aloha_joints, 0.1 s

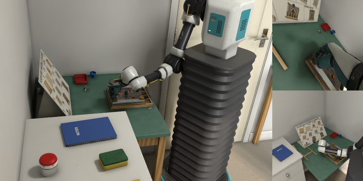R joints 15 2 75 -36 -93 95, 430 -357 61, 0 -1 -100, -12 -99 0, 0, tips 31 55 114, 24 56 124, 2 51 120, -10 43 56, -22 41 51. Torso joints 452. Base. Camera 1472 766 978, -64 -59 -49, -70 71 6
[0.257, 0.033, 1.306, -0.621, -1.626, 1.664, 0.00, 0.031, 0.055, 0.114, 0.024, 0.056, 0.124, 0.002, 0.051, 0.120, -0.010, 0.043, 0.056, -0.022, 0.041, 0.051, 0.452, 0.000, 0.000, 0.000]

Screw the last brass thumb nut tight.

[0.278, 0.028, 1.302, -0.622, -1.644, 1.655, 0.05, 0.023, 0.038, 0.121, 0.021, 0.058, 0.123, 0.001, 0.065, 0.125, -0.010, 0.044, 0.055, -0.021, 0.041, 0.051, 0.452, 0.000, 0.000, 0.000]
